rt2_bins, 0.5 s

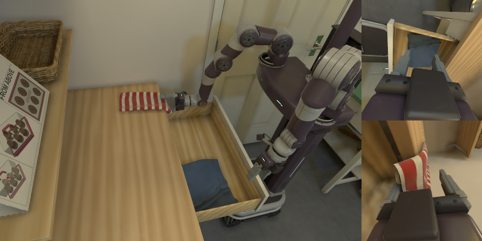R 584 -293 837, 99 -13 -7, 7 -1 100, 89. L 329 301 942, 31 3 -95, 95 9 31, 59. Base. Camera 804 700 1755, -22 -66 -72, -97 25 7

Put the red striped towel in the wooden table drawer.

0 112 128 134 130 137 128 46 128 128 128 128 128 128 96 128 128 128
